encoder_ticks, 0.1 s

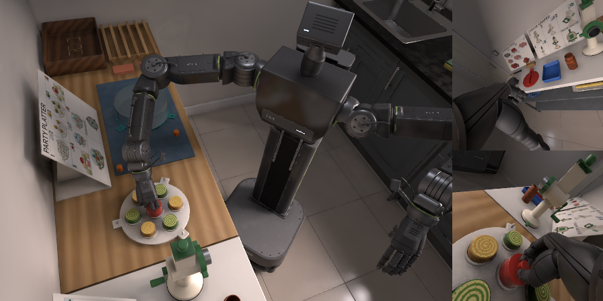R joints 84 60 -105 90 109 -37 -35, 546 -261 68, 0 0 -100, 61 79 0, 10, tips 13 26 104, 20 49 105, 6 48 104, -9 36 47, -18 35 43. L joints 28 115 -19 121 99 -53 26, 417 401 311, 0 0 -100, -100 0 0, 81, tips 13 10 103, 18 -89 104, 3 -90 105, -11 -90 102, -24 -88 86. Torso joints 767. Base. Camera 919 171 1062, -56 -28 -78, -52 85 8
3009,2732,858,3073,3286,1623,1649,10,13,26,104,20,49,105,6,48,104,-9,36,47,-18,35,43,2362,3360,1835,3429,3180,1440,2344,81,13,10,103,18,-89,104,3,-90,105,-11,-90,102,-24,-88,86,767,0,0,2048

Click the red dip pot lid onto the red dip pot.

3012,2735,859,3076,3284,1618,1652,12,13,24,104,20,50,105,6,50,104,-9,36,47,-18,34,44,2365,3362,1834,3430,3181,1440,2344,81,13,10,103,18,-89,104,3,-90,105,-11,-90,102,-24,-88,86,767,0,0,2048
